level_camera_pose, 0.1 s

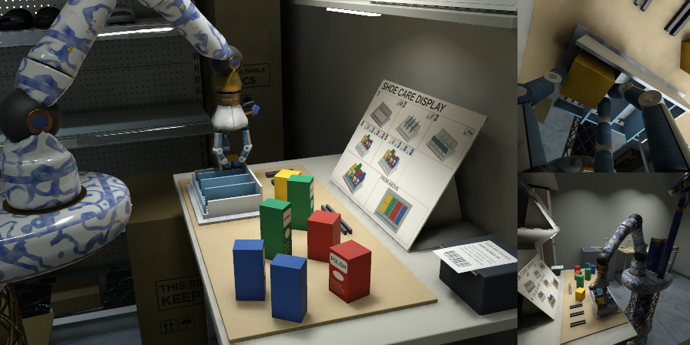R -87 435 1253, -2 100 0, 27 1 -96, 38, tips 0 -56 147, 11 7 146, -11 7 146. Base. Camera 1388, -1 35 94, 100 4 0
R478609563498600500527501404038t500500500i500500500m500500500 B500500500

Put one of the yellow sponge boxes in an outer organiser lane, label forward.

R478609563498600500527501404023t500501500i500498499m499499499
